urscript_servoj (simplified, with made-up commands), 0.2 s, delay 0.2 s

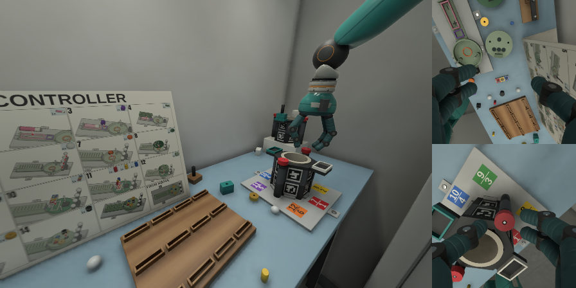R joints 19 127 -50 111 122 -45 141, 261 -560 141, 2 1 -100, -85 -53 -2, 37, tips 0 -28 146, 12 26 147, -12 26 147. L joints 101 59 -70 95 -77 97 29, 478 165 293, 0 0 -100, 87 -50 0, 62, tips 0 40 145, 12 -39 146, -12 -39 146. Torso joints 477. Base. Head -46 20. Camera 173 -67 291, 65 -67 -34, -72 -70 0
right: servoj([0.3302, 2.2206, -0.8780, 1.9375, 2.1348, -0.7904, 2.4612])
right: rq_move(181)
right: set_thumb([0.000, -0.028, 0.146])
right: set_index([0.012, 0.026, 0.147])
right: set_middle([-0.012, 0.026, 0.147])
left: servoj([1.7687, 1.0297, -1.2176, 1.6540, -1.3445, 1.6921, 0.5102])
left: rq_move(129)
left: set_thumb([0.000, 0.040, 0.145])
left: set_index([0.012, -0.039, 0.146])
left: set_middle([-0.012, -0.039, 0.146])
set_torso([0.477])
set_base([0.000, 0.000, 0.0000])
set_head([-0.7996, 0.3507])

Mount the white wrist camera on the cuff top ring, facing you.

right: servoj([0.3429, 2.2397, -0.8813, 1.9412, 2.1551, -0.8017, 2.4484])
right: rq_move(180)
left: rq_move(128)
left: set_thumb([0.000, 0.041, 0.146])
left: set_middle([-0.012, -0.040, 0.146])
